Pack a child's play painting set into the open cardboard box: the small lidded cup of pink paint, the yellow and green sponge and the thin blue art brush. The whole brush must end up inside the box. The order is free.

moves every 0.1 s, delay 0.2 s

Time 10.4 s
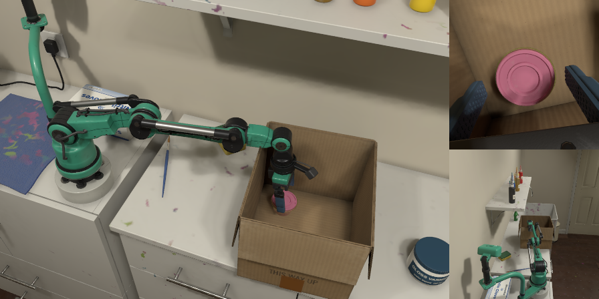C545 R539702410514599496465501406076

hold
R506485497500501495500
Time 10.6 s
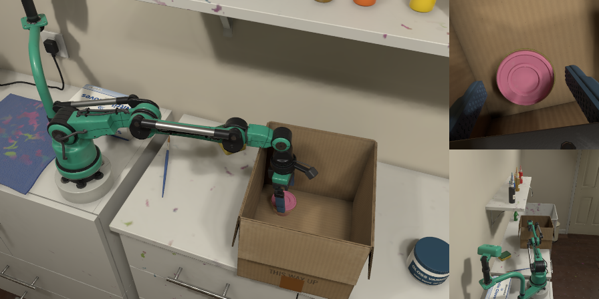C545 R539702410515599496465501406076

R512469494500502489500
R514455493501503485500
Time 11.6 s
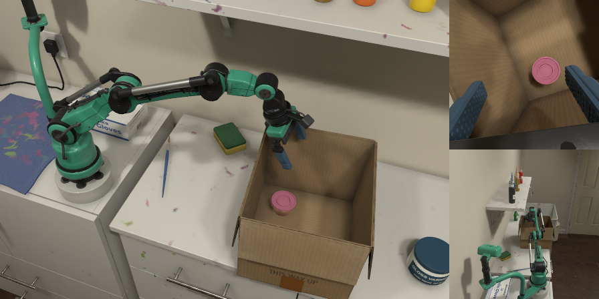C545 R538660413538592500452520415076

R474497532512510511500
R478508531512510512500
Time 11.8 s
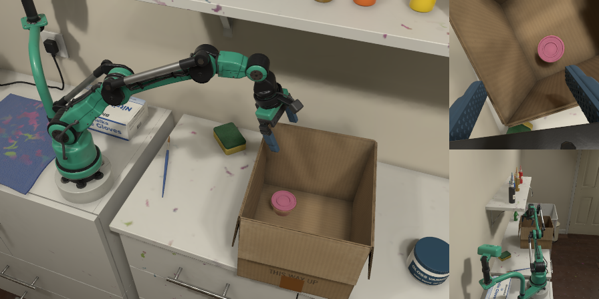C545 R531655420533594506444524421076

R481515531512510513500
R483520529512510513500
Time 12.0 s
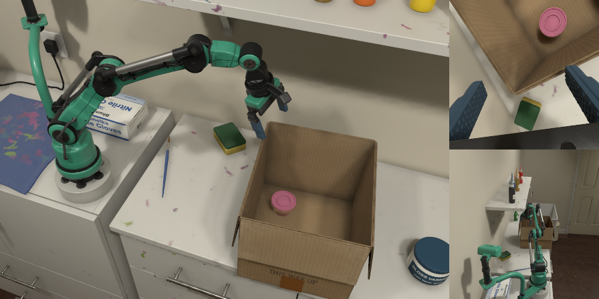C545 R526655427526596512437526427076

R483523529512510513500
R482526530511510514500
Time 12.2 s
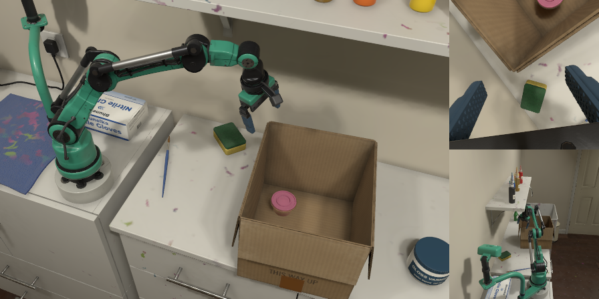C545 R522659433519597518429526435076

R481527531511509515500
R479528532511509515500
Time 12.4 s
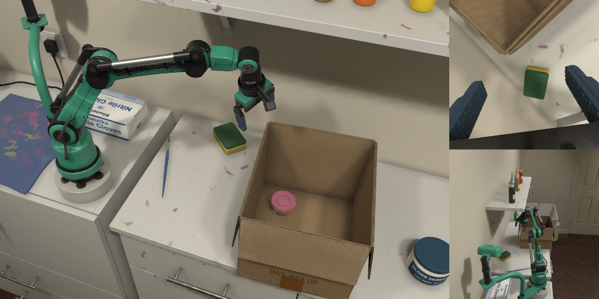C545 R519664439511596526422525443076

R478528532510510514500
R481527529510510514500
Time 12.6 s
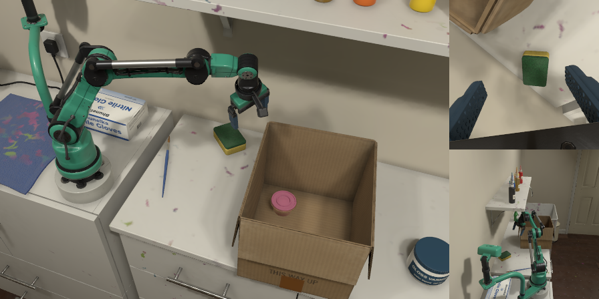C545 R515670446503594533416520450076

R486527526510509515500
R495528521510508514500
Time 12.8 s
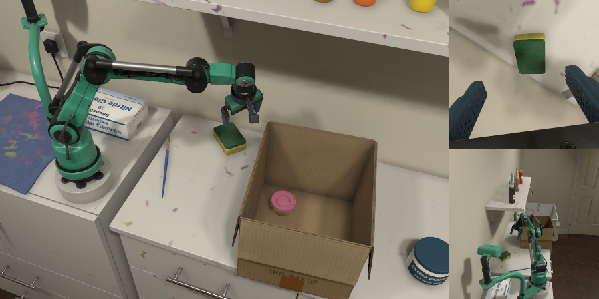C545 R510676453496592540411515458076

R502530516509507512500
R504531511506505508500
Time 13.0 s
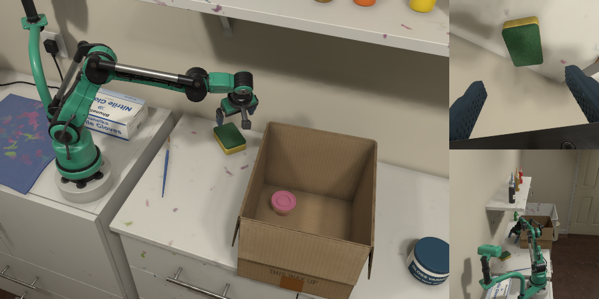C545 R507682458489588547407508464076

R503530508504503505500
R502519505
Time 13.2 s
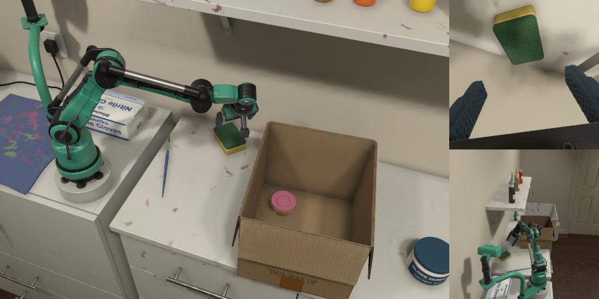C545 R508688461485584553405502469076

hold
hold
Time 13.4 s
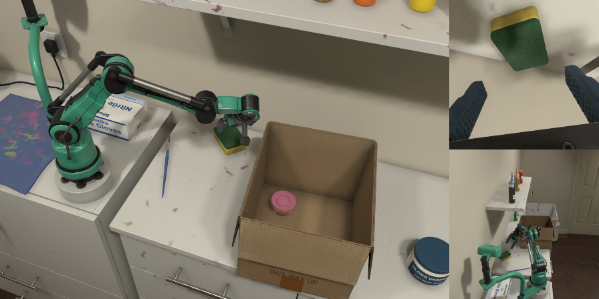C545 R509694463483582555404500471076

hold
hold
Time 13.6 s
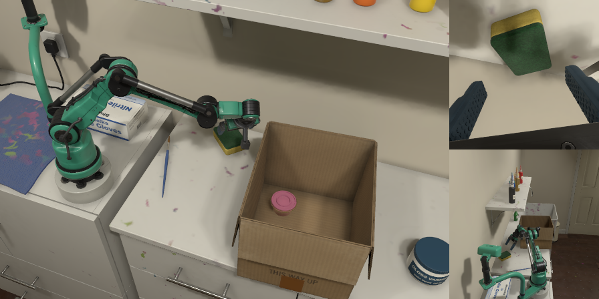C545 R509695463483582555404500471076

R500514499
R501527500
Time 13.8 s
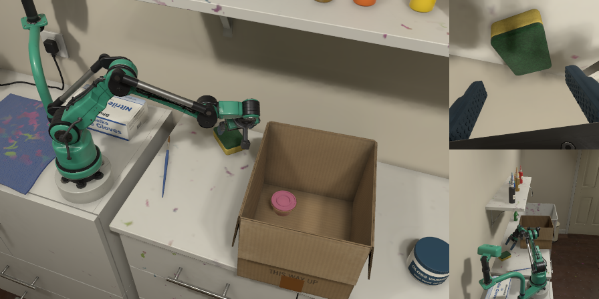C545 R509695463483582555404500471076

R500533503
R498533507
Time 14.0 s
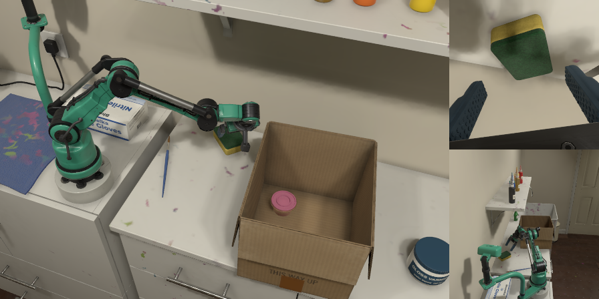C545 R509700463484582555404500471076

R497526508
R498518507
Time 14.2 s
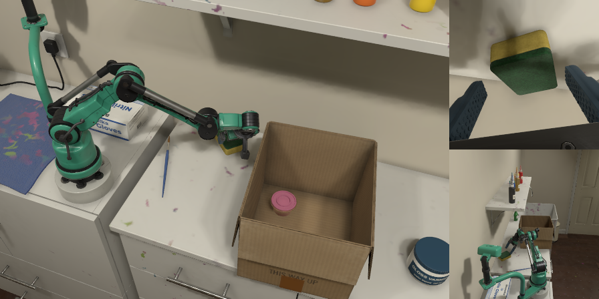C545 R509707464483582555404500471076

R499509504
hold
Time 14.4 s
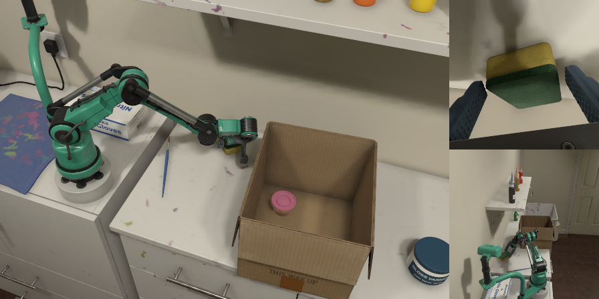C545 R508712466484582555404500471076

hold
R500500500500500500475
